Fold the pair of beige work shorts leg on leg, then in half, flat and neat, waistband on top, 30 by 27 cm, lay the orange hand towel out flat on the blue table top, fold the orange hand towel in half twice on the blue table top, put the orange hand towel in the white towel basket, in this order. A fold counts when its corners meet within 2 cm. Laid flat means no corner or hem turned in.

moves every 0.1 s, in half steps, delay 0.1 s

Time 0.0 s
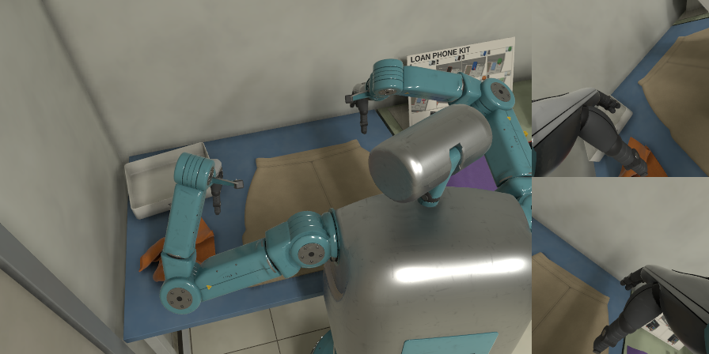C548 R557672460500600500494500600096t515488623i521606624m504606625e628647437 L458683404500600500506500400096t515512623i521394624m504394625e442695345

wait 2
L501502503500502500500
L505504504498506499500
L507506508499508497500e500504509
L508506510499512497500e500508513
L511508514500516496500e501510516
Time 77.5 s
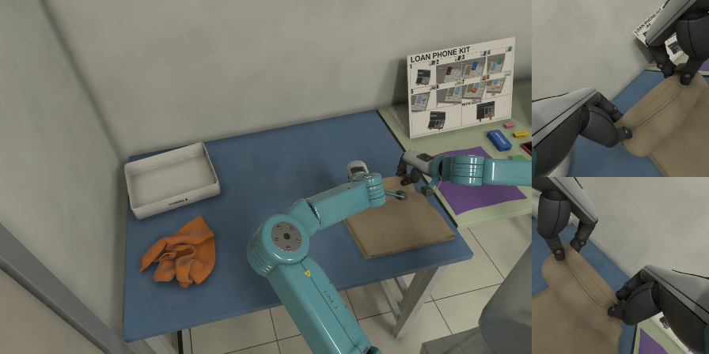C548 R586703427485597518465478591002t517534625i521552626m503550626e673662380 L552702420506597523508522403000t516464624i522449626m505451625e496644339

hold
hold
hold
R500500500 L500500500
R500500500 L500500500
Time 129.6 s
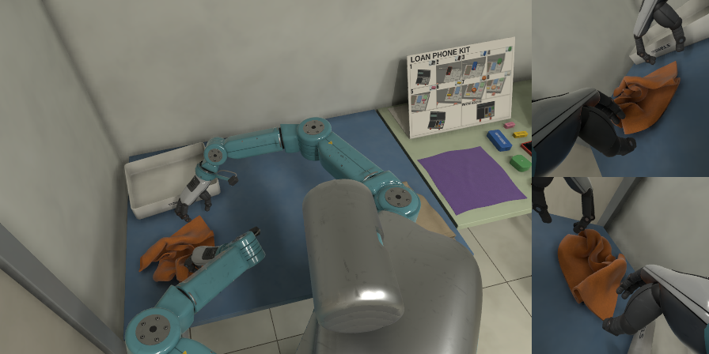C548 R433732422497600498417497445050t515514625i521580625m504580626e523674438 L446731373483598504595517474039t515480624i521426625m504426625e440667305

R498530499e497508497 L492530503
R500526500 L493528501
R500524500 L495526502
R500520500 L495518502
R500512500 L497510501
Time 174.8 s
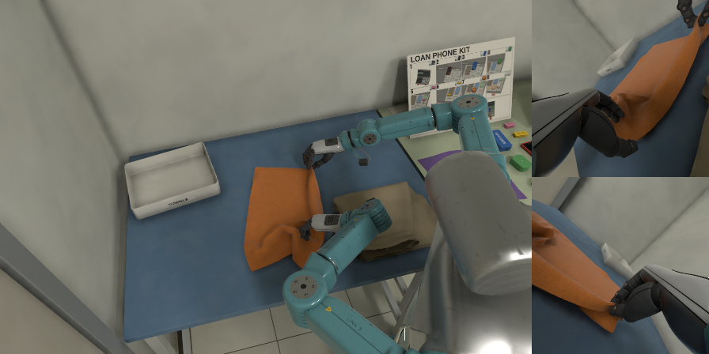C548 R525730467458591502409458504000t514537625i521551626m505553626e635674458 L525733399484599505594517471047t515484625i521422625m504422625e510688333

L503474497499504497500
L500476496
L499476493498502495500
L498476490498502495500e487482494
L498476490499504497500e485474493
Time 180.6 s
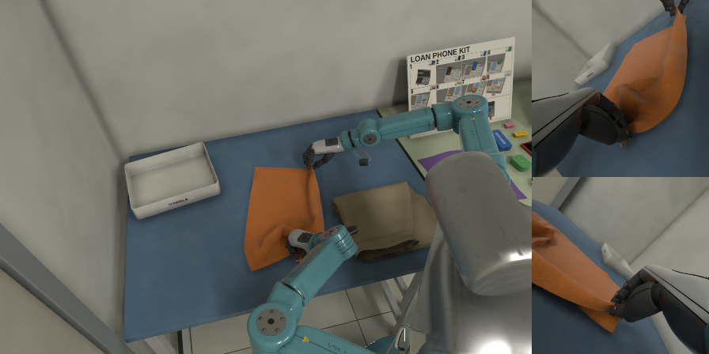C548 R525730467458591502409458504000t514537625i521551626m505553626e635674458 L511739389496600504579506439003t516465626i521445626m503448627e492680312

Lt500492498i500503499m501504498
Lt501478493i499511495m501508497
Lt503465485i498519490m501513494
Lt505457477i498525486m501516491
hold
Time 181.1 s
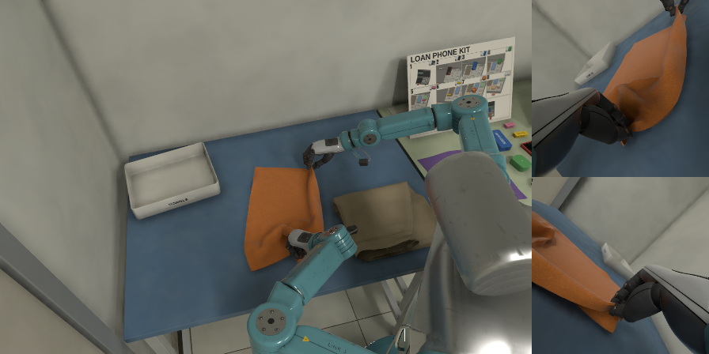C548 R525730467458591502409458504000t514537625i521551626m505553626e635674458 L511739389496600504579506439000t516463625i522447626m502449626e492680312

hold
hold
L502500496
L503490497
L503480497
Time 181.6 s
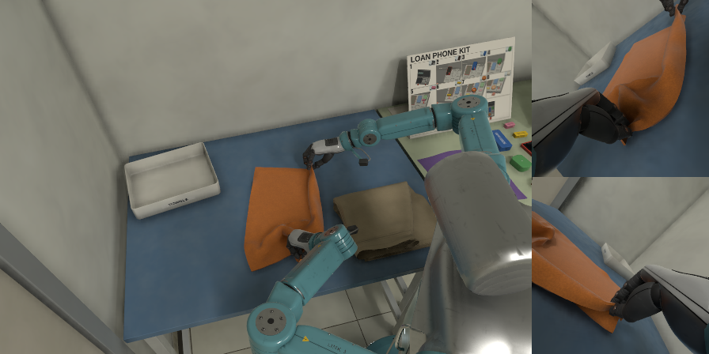C548 R525730467458591502409458504000t514537625i521551626m505553626e635674458 L512738388496600503579505439000t517462625i521447626m505449626e492679312

L504470495
L504464495501498503500
L504462495503496503500
L505462494504492506500
L504462491505488509500e504476511
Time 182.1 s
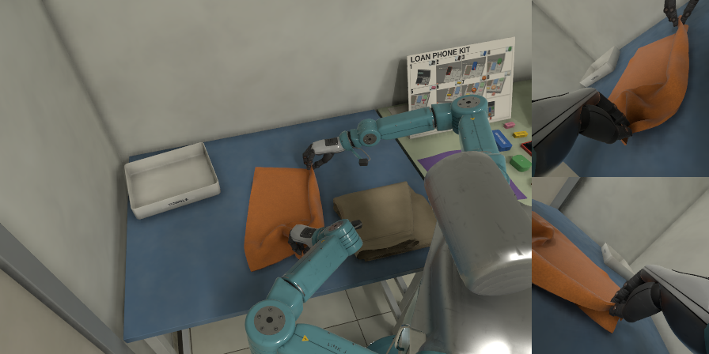C548 R525730467458591502409458504000t514537625i521551626m505553626e635674458 L513729387494600505581508442000t517462625i521447626m505449626e491675312

L504464491505486509500
L504468491505488509500
L502474490505490509500
L502478492504492506500
L502488496
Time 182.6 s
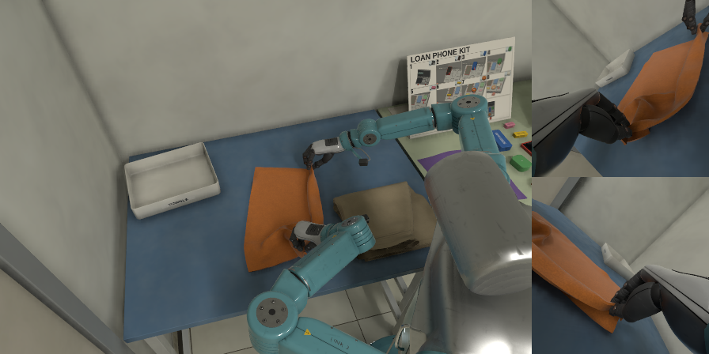C548 R525730467458591502409458504000t514537625i521551626m505553626e635674458 L513721385485599509585517451000t517462625i521447626m505448626e492671314

hold
hold
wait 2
R500486500499502502500 L496490498501498503500
R499472497501504503500 L493478497502498505500
R497462497501506503500 L489472495504500506500
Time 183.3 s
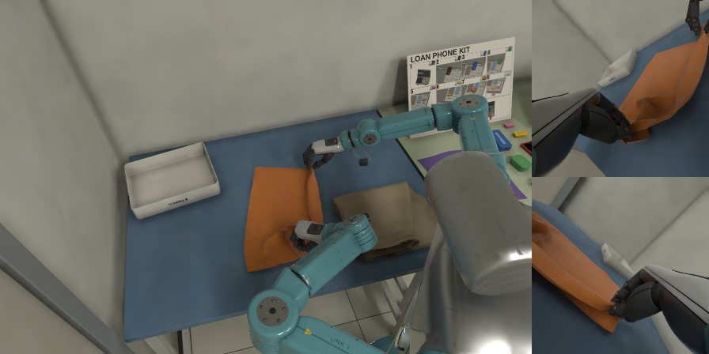C548 R525729467458591502410458504000t514537625i521551626m505553626e635674458 L513720384485598509586518452000t517462625i521447626m505449626e492671314

R495458496501506503500 L487470494504500506500
R495454496500506504500 L486466492502498505500
R494452493500506504500 L486464492502498505500
R495450491500506504500 L484462491503498508500e493472486
R493446490502508505500 L483460490505500509500e494470484
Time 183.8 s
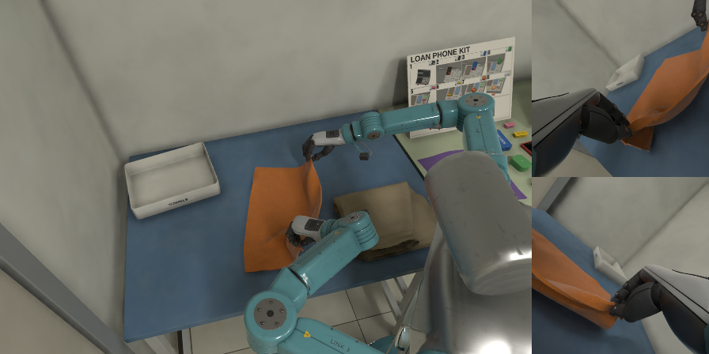C548 R524717466455589505412454509000t514537625i521551626m505553626e638672457 L509710383479597511585524453000t517462625i521447626m505449626e491665311

R492444490502508505500 L481458489505500509500e495470482
R491444487500508504500 L479458488505498509500e496462480
R489442486500508504500 L475458486505498509500e497452477
R489442486500508504500 L474456486505498509500e497452472
R488446483501510507500 L472456485505498509500
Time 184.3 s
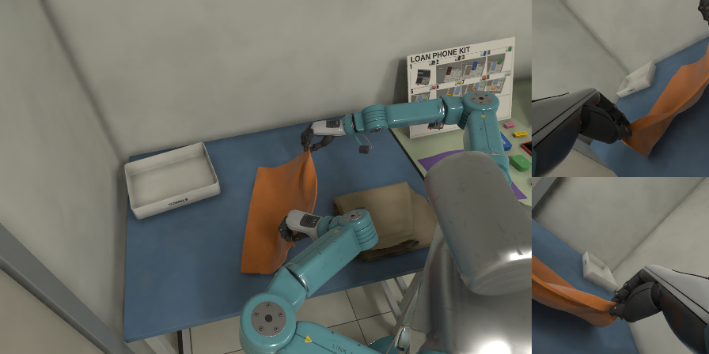C548 R521702463451587509414450515000t514537625i521551626m505553626e638670457 L503699380471594516583533455000t517462625i521447626m505449626e490654305

R486446483501510507500 L473458483505498509500
R485450480501510507500 L469458481504498511500
R485452480502510505500 L467460481506498511500
R483454479500508504500 L465460480505500509500
R482456476501508503500e474490508 L464462479504502506500
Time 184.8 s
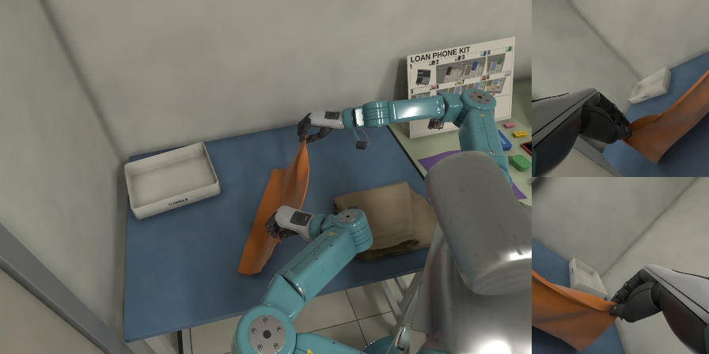C548 R518688458448584515419446522000t514537625i521551626m505553626e634669458 L495688375463591519580542458000t517462625i521447626m505449626e488649296

R479456475501508503500 L460462477504502506500
R478456472503508503500 L458462476504502506500
R478460472501506503500 L456462475502502505500
R477458469501506503500 L455462473502502505500e498488442
R474458466501508503500 L454462470504502506500e501490441
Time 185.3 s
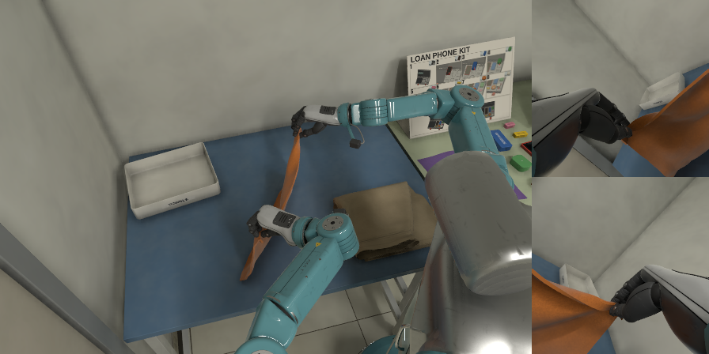C548 R513678452447583519422443526000t514537625i521551626m505553626e626667460 L485679370459588522578547458000t517462625i521447626m505449626e487647285

R471460462501508503500 L452464469505502504500e498506442
R469460462501508503500e438482500 L451464469505504504500
R469464462501508503500e440476497 L451468469504504506500
R469462462503508503500e437476493 L449466468504502506500
R468466459503508503500 L447468467504502506500
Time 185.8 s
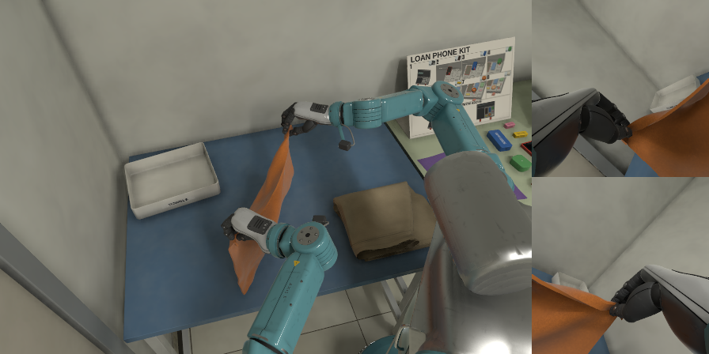C548 R504666442446581523426441532000t514537625i521551626m505553626e607662460 L471668361455585527574552457000t517462625i521447626m505449626e487647267

R465470457501506503500 L445470466504502506500
R465470456501506503500 L448472465504502506500
R467472456501506503500 L448474465502502505500
R465474456501508503500 L448474465502502505500
R465478457502508501500e439474474 L446476464505502504500
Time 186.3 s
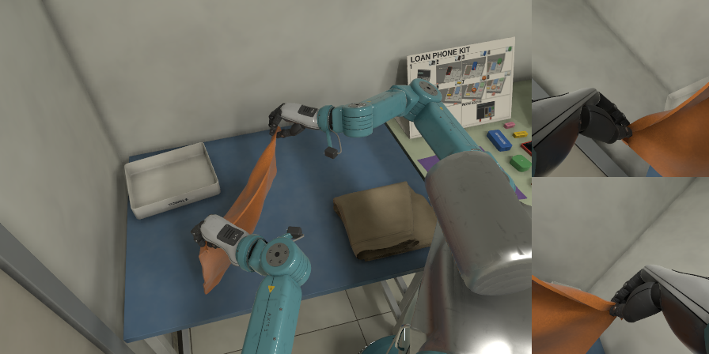C548 R495658431446579527429439536000t514537625i521551626m505553626e589657455 L457661353452583529571556457000t517462625i521447626m505449626e490650255

R465480456501506503500e444474472 L448478465505502504500
R467482456501506503500 L450480466502502505500
R467484456501506503500 L449480468502502505500
R466486458501506503500 L451484469503502503500
R468488459 L453484468503502503500
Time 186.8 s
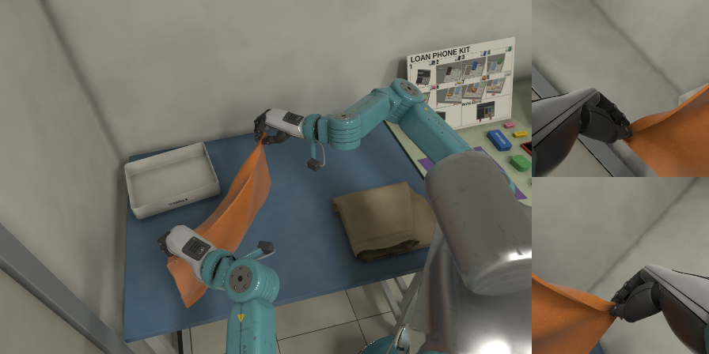C548 R486654420446578531432438539000t514537625i521551626m505553626e575652447 L443655344449580532568560457000t517462625i521447626m505449626e492653247

R471490462502504501500 L457486469502500505500
R473492463501504503500 L458488472502500505500e508500482
R472494465501504503500 L459490475503502503500
R475494469501504503500 L463490474503502503500
R478496472502504501500 L467494476
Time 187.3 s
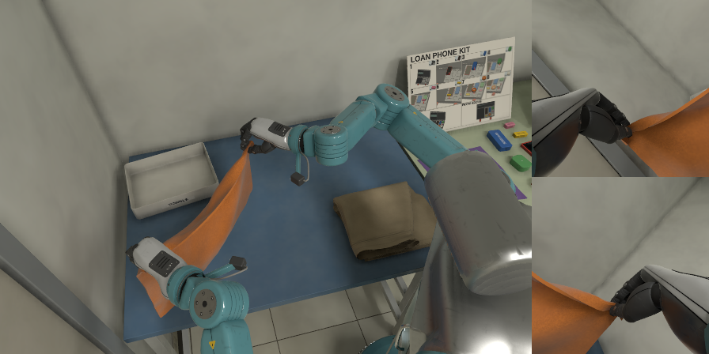C548 R478651410446577534435436541000t514537625i521551626m505553626e565649438 L432652336447578535565563457000t517461625i521447626m505449626e494654243

R480498476502504501500e479490475 L472494480501500503500
R488500483e488490483 L483496490
R496498494
L500500500
hold
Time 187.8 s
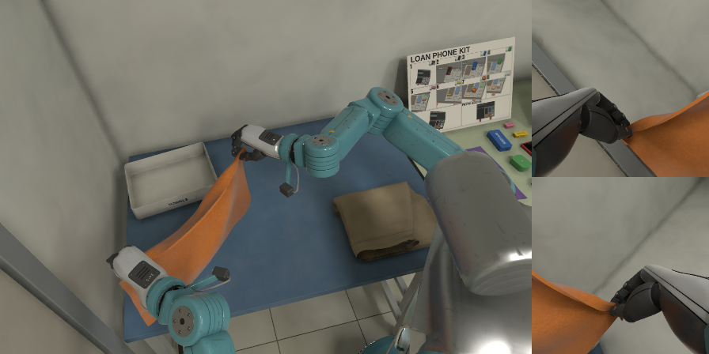C548 R475651406447576536436436542000t514537625i521551626m505553626e561647435 L427651333446577535564564458000t517461625i521447626m505449626e494654242

hold
hold
hold
hold
hold
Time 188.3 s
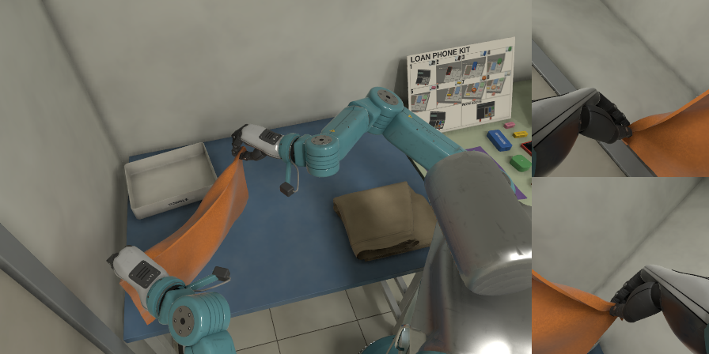C548 R475651406446576536436436542000t514537625i521551626m505553626e561647435 L427651333446577535564564458000t517462625i521447626m505449626e494654242

B500503496
B498509486
B497516474
B495522463
B494528453
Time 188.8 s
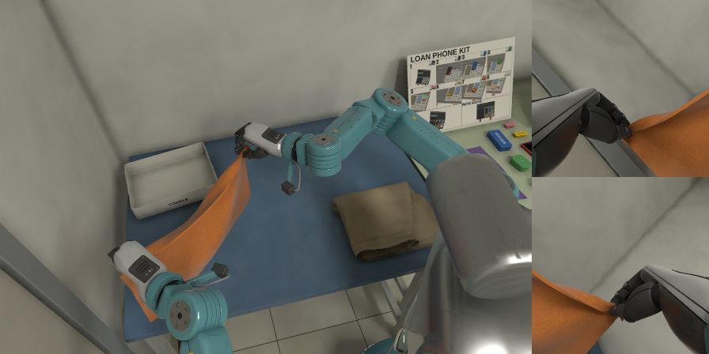C548 R479651409448576539439436545000t514537625i521551626m505553626e568647432 L426651339448577538562564454000t517462625i521447626m505449626e487654244

B493534445
B493539437
B493543431
B492546426
Li498526486 B492547424
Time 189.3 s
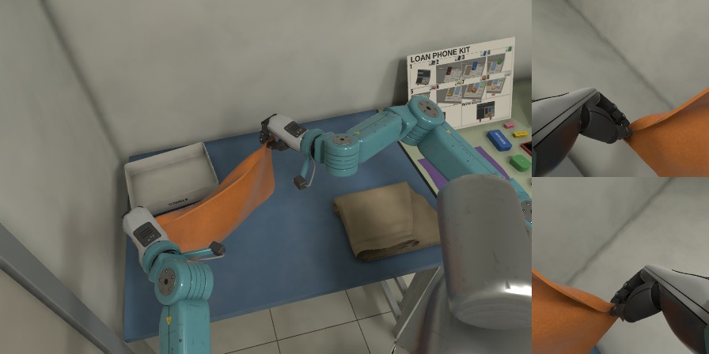C548 R495651417459576550451435558000t513537625i521551626m505553626e589648418 L428651361459577549549564441000t517462625i521446626m505449626e464654256

B492547423
B492546424
B492545427
B493542431
B493539437
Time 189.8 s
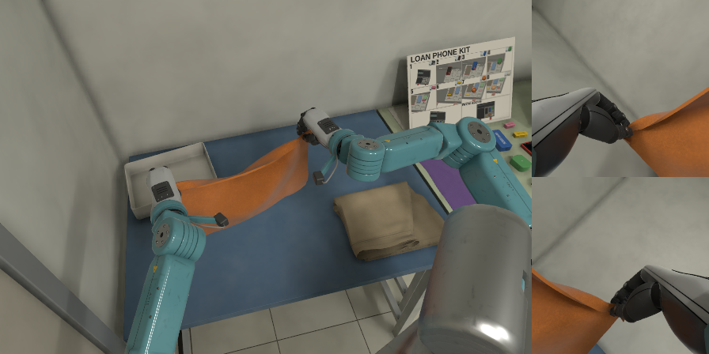C548 R518651421474576559469435570000t513537625i521551625m505553626e607648396 L438651386474577559531564430000t518462625i521446626m505450625e443654275

B494534445
B495528454
B496522464
B496515474
B498508486
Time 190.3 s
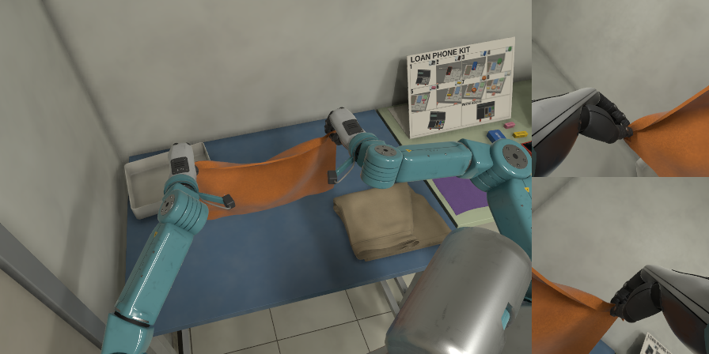C548 R531651421485576563482435574000t513537625i521551625m505553626e614648383 L446651400485577562518564425000t518462625i521446626m505450625e434654288

hold
hold
hold
hold
hold
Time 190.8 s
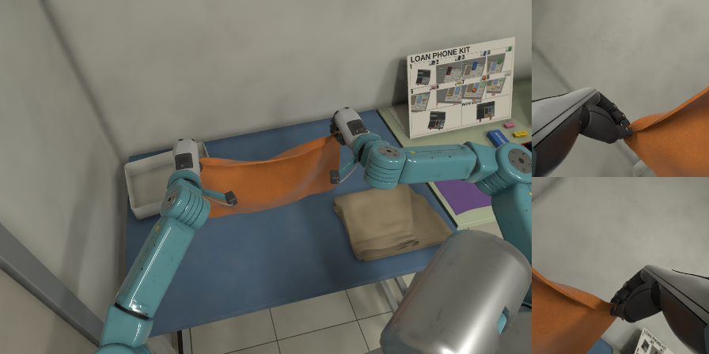C548 R534651421487576563484436575000t513537625i521551625m505553626e615647381 L448651402486577563516564425000t518462625i521446626m505450625e433655290

hold
hold
hold
hold
hold
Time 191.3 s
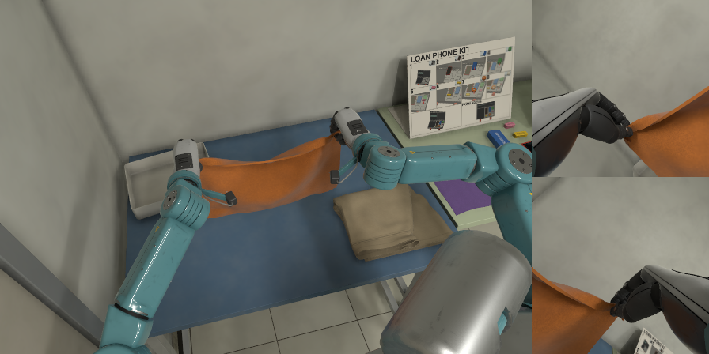C548 R534651421487576563484435575000t513537625i521551625m505553626e615647381 L448651402486577563516564425000t518462625i521446626m505450625e433654290

hold
hold
hold
hold
hold
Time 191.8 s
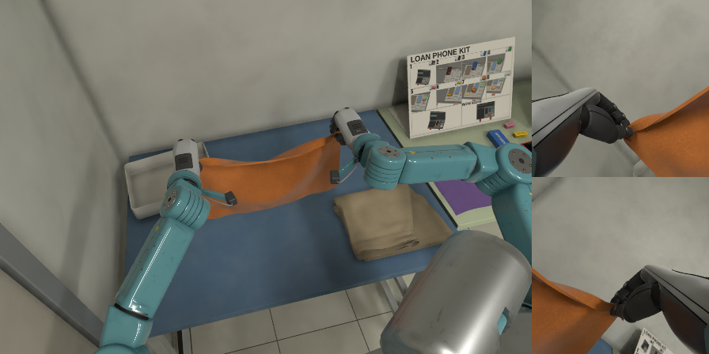C548 R534651421487576563484435575000t513537625i521551625m505553626e615647381 L448651402486577563516564425000t518462625i521446626m505450625e432654290

hold
hold
hold
hold
hold
hold
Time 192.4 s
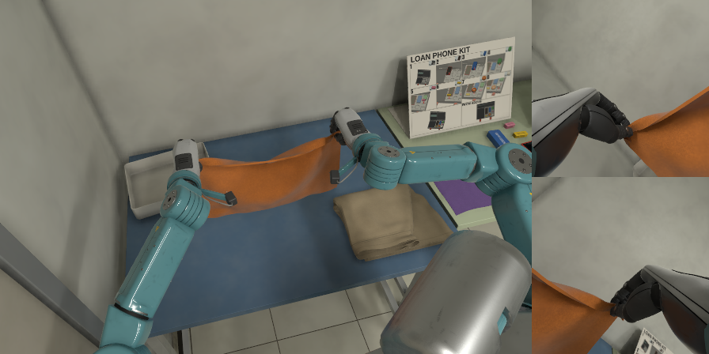C548 R534651421487576563484436575000t513537625i521551625m505553626e615647381 L448651402486577563516564425000t518462625i521446626m505450625e432654290

hold
hold
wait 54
R499500502 L499500502
R493500510 L492500507
R485502517 L486502516
